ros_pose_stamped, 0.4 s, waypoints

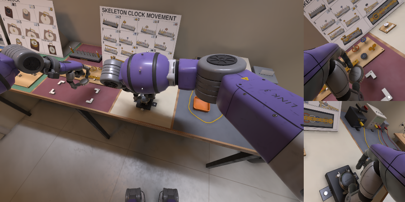R 483 29 848, 0 -1 -100, 35 -94 0, 25, tips 16 19 107, 17 74 108, 6 44 74, -10 40 66. L 542 321 887, 0 0 -100, -92 38 0, 24, tips 17 -20 106, 17 -74 108, 6 -45 63, -10 -43 56. Base. Camera 155 1 1308, 56 0 -83, 0 -100 0
right_pose: {position: {x: 0.4831, y: 0.0286, z: 0.8481}, orientation: {x: 0.984, y: 0.180, z: -0.003, w: 0.002}}
right_gripper: {position: 0.0247}
right_thumb: {thumb_x: 0.0160, thumb_y: 0.0190, thumb_z: 0.1066}
right_index: {index_x: 0.0166, index_y: 0.0738, index_z: 0.1080}
right_middle: {middle_x: 0.0062, middle_y: 0.0437, middle_z: 0.0743}
right_ring: {ring_x: -0.0101, ring_y: 0.0402, ring_z: 0.0661}
left_pose: {position: {x: 0.5424, y: 0.3210, z: 0.8874}, orientation: {x: 0.555, y: -0.832, z: 0.000, w: 0.001}}
left_gripper: {position: 0.0239}
left_thumb: {thumb_x: 0.0166, thumb_y: -0.0203, thumb_z: 0.1061}
left_index: {index_x: 0.0167, index_y: -0.0737, index_z: 0.1079}
left_middle: {middle_x: 0.0063, middle_y: -0.0447, middle_z: 0.0631}
left_ring: {ring_x: -0.0101, ring_y: -0.0427, ring_z: 0.0562}
base: {forward: 0.0000, left: 0.0000, turn_left: 0.000}

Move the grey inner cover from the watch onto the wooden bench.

right_pose: {position: {x: 0.4843, y: 0.0330, z: 0.8429}, orientation: {x: 0.985, y: 0.174, z: 0.000, w: -0.001}}
right_gripper: {position: 0.0244}
right_index: {index_x: 0.0164, index_y: 0.0730, index_z: 0.1076}
right_middle: {middle_x: 0.0062, middle_y: 0.0438, middle_z: 0.0743}
right_ring: {ring_x: -0.0101, ring_y: 0.0404, ring_z: 0.0666}
left_pose: {position: {x: 0.5446, y: 0.3290, z: 0.8880}, orientation: {x: 0.541, y: -0.841, z: -0.002, w: -0.001}}
left_gripper: {position: 0.0092}
left_thumb: {thumb_x: 0.0166, thumb_y: -0.0246, thumb_z: 0.1047}
left_index: {index_x: 0.0177, index_y: -0.0677, index_z: 0.1059}
left_middle: {middle_x: 0.0063, middle_y: -0.0447, middle_z: 0.0630}
left_ring: {ring_x: -0.0101, ring_y: -0.0428, ring_z: 0.0561}
